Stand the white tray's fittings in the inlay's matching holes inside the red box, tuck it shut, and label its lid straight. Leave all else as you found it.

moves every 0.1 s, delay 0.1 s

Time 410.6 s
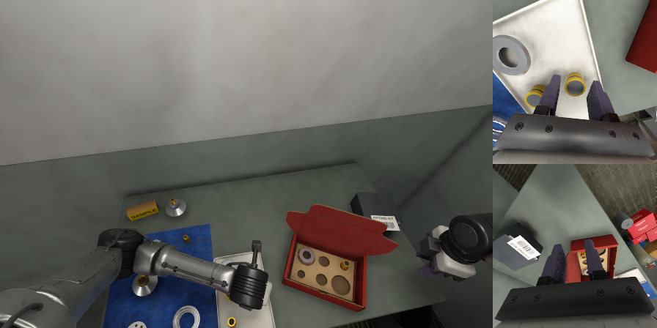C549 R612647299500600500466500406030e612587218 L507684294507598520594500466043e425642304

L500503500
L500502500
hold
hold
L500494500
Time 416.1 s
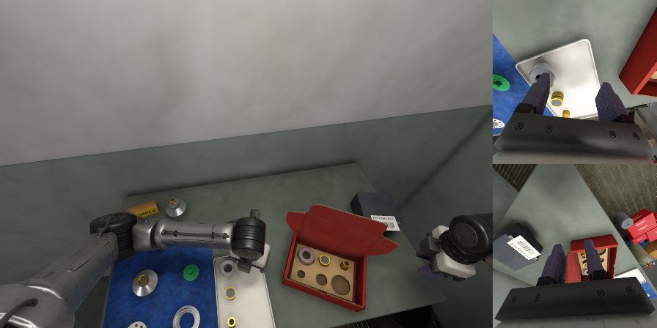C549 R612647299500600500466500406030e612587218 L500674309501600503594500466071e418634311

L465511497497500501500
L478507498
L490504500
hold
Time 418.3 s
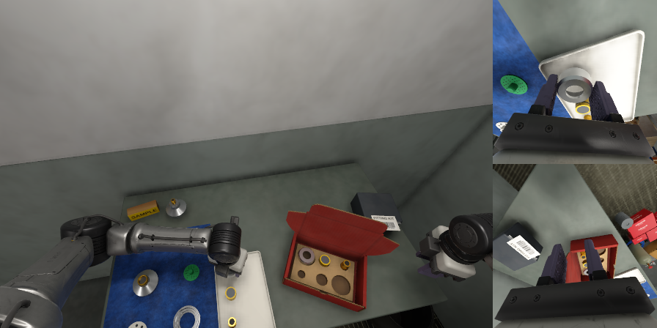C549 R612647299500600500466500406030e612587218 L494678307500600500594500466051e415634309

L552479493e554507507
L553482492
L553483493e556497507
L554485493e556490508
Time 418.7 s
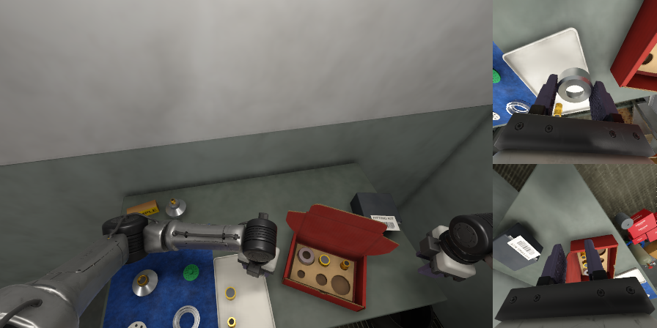C549 R612647299500600500466500406030e612587218 L516669304500600500594500466051e439636312

L555488494e555490502
L556494493e555494494
L556500492e553495489
L556503492e552493486
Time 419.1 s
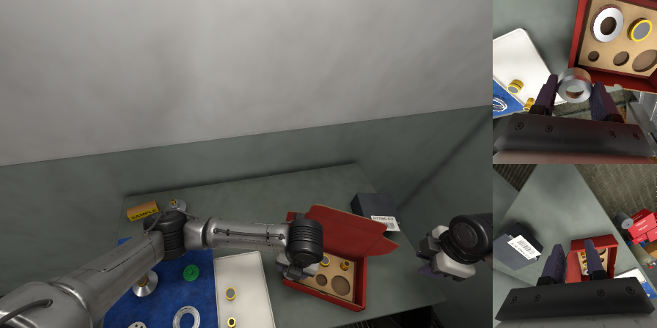C549 R612647299500600500466500406030e612587218 L540665301499600500594501467051e463632310

L556504492
L555506493
L551510493
L537520495
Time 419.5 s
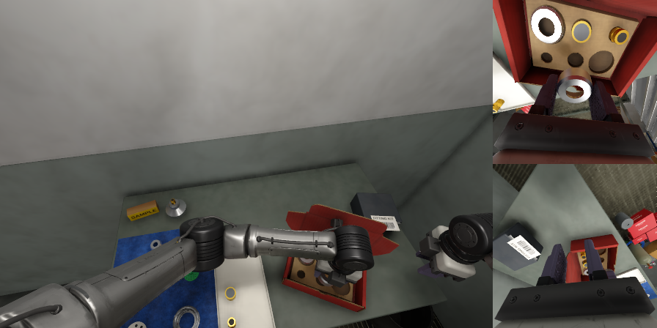C549 R612647299500600500466500406030e612587218 L564667298499600500594501467051e485628302

L520529498
L507530500
L501524500
L499513500
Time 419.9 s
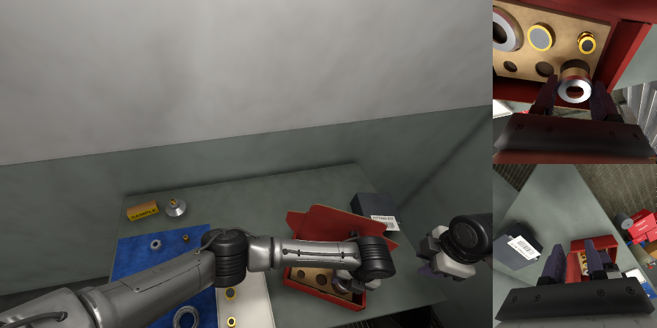C549 R612647299500600500466500406030e612587218 L572678297499600500594500466051e490628296

hold
L499501501
hold
L500501500
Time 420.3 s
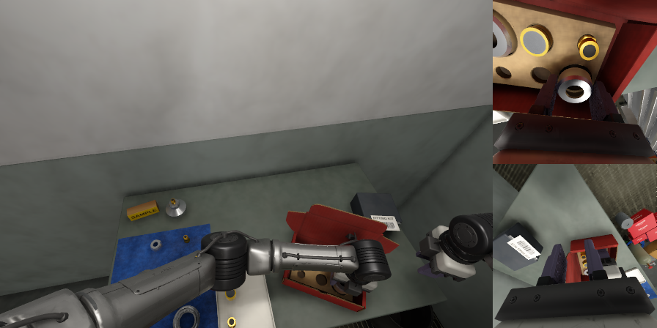C549 R612647299500600500466500406030e612587218 L571680297500600500594500466051e490629296

L500503499
L500506499
L500509500
L500509500
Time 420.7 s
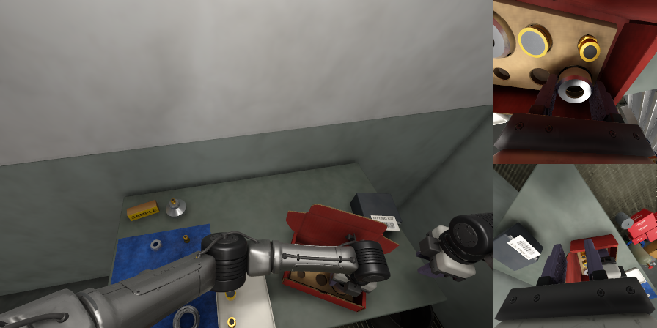C549 R612647299500600500466500406030e612587218 L572682297500600500594500466051e490629295

L500507500
L500504500500500500510
L500502501500500500506
L500501501
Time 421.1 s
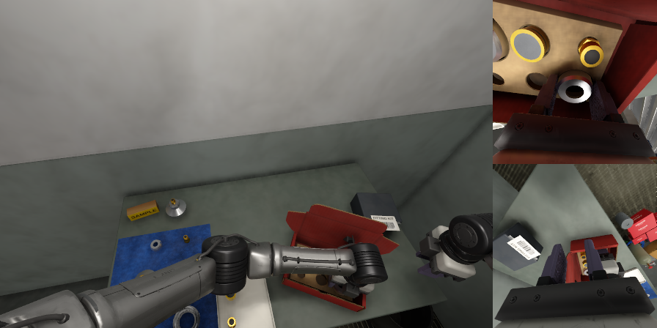C549 R612647299500600500466500406030e612587218 L572685297500600500594500466051e490630295

hold
hold
hold
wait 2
L500491500
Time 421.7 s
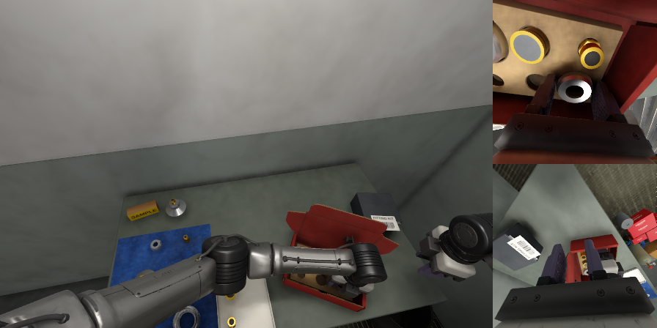C549 R612647299500600500466500406030e612587218 L572685297500600500594500466057e490630295

L499481500500500500494
L492470500e490495515
L481465499
L464474497
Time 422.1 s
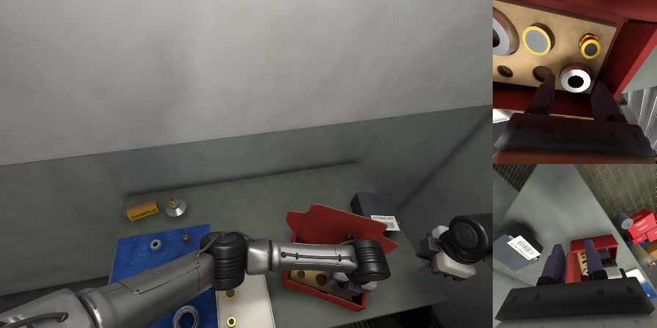C549 R612647299500600500466500406030e612587218 L569675297500600500594500466051e486629300

L450488496
L443497495
L443499495
L443502496
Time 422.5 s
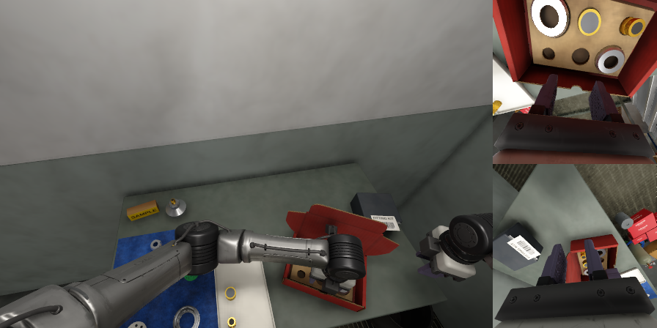C549 R612647299500600500466500406030e612587218 L549670295500600500594500466051e466635307

L443504496e446508510
L442505495e446504509
L443505495
L443507495
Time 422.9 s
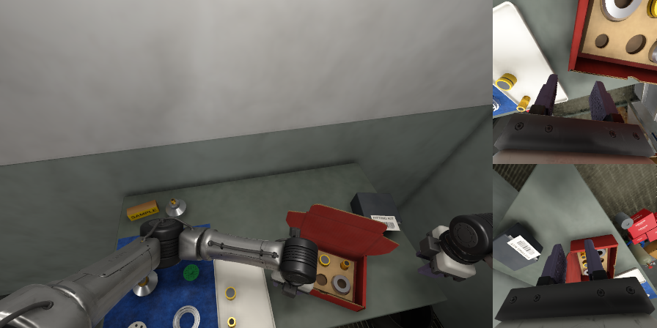C549 R612647299500600500466500406030e612587218 L524671293500600500594500466051e442638310

L444510496
L445512496
L449511496
L461509497
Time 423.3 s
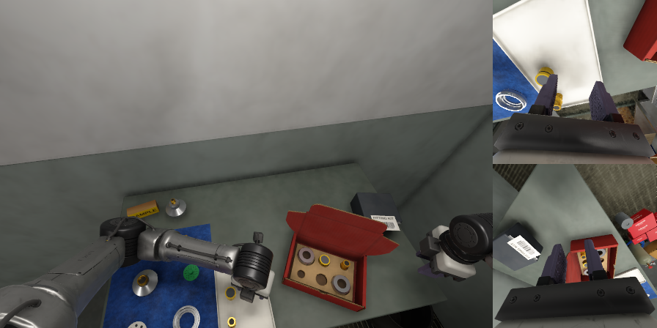C549 R612647299500600500466500406030e612587218 L501675292500600500594500466051e419636309

L475506498
L488503499
hold
hold
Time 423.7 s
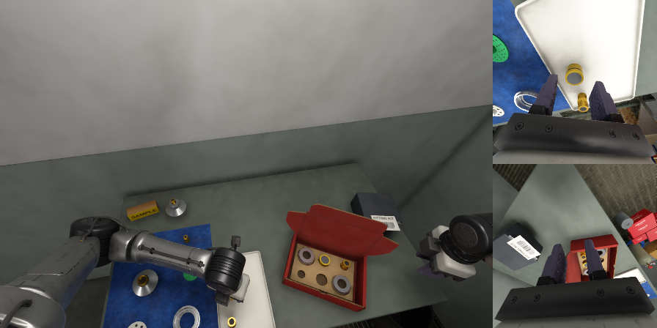C549 R612647299500600500466500406030e612587218 L491677291500600500594500466051e411634308

hold
L500505500500500500492
L500510500
L500515500
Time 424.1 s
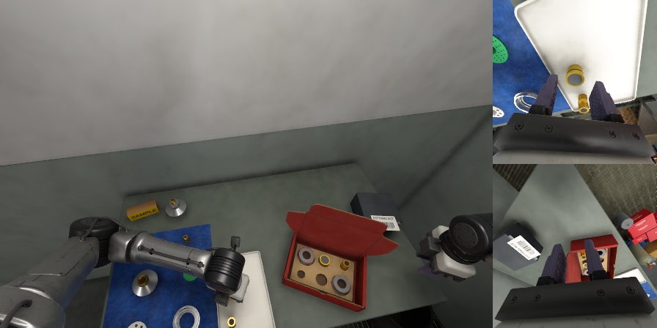C549 R612647299500600500466500406030e612587218 L491679291500600500594500466047e411634308

L500518500
L500514500
L500507500500500500476
L500502500
